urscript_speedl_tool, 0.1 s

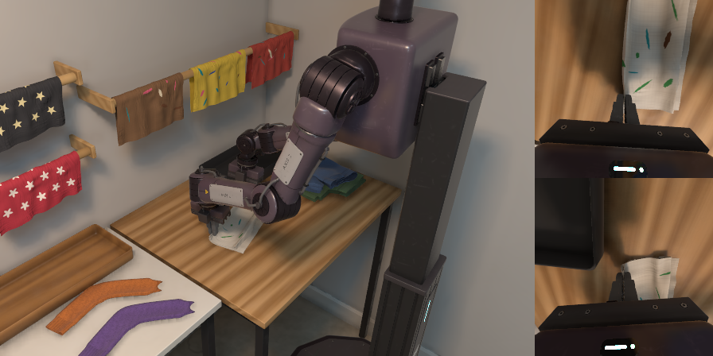R -55 989 1402, -8 99 -10, 89 3 -45, 2. L -141 990 1221, 5 99 15, 89 3 -45, 3. Base. Camera 1822, 1 54 84, 100 -3 0

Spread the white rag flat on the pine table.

speedl(in_tool([-0.007, 0.046, -0.105, 0.24, -0.01, 0.09]), a=5) # right
rq_move(255) # right
speedl(in_tool([0.024, 0.039, -0.108, 0.13, -0.07, 0.05]), a=5) # left
rq_move(255) # left
set_base([0.000, 0.000, 0.00])
